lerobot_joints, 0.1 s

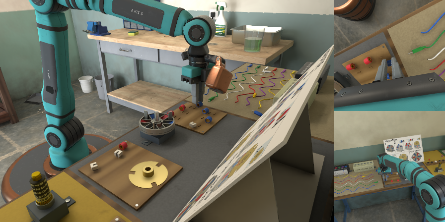R joints -12 5 102 0 74 30, 683 129 33, 0 0 -100, 32 95 0, 13. Camera 1003 -559 371, -49 75 -45, 85 53 -3
{"j1.pos": -11.7, "j2.pos": 4.7, "j3.pos": 101.6, "j4.pos": 0.0, "j5.pos": 73.5, "j6.pos": 30.3, "grip.pos": 12}

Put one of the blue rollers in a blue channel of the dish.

{"j1.pos": -11.6, "j2.pos": 4.5, "j3.pos": 101.1, "j4.pos": 0.0, "j5.pos": 74.2, "j6.pos": 29.9, "grip.pos": 8}
